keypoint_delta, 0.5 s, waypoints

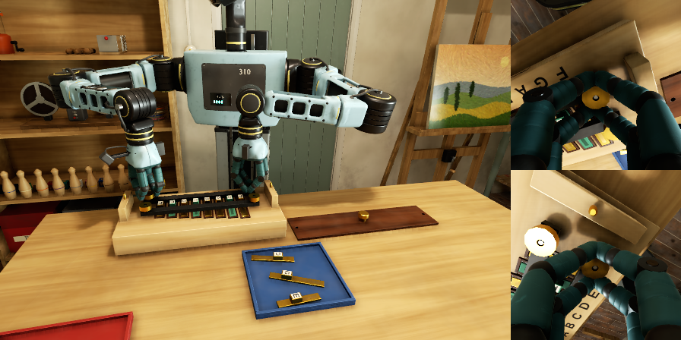R -262 362 679, 0 100 0, -65 -1 76, 0, tips 20 -2 129, 19 4 129, -19 2 129, -19 -4 130. L -10 361 726, 0 100 0, 97 0 -25, 0, tips 19 5 130, 19 -6 130, -19 -7 131, -19 4 130. Base. Camera 442, 0 40 92, 100 -1 0

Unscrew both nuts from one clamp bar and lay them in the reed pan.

R500498500471500483531500516t499487502i500513502m500513502r500487501 L500498500485500472515500529t499510500i500491500m500492500r500511500 B500500500
